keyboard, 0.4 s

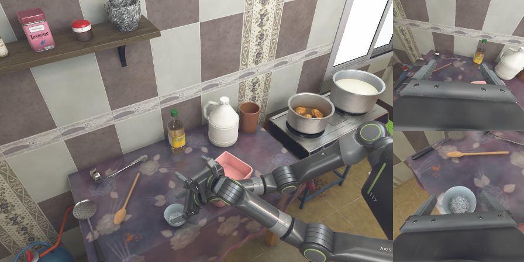R -122 1074 708, -76 64 8, 11 0 99, 110. L -44 802 702, -61 28 75, 78 0 63, 110. Camera 1165, -2 67 75, 100 3 0

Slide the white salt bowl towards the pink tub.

R> a9 f41
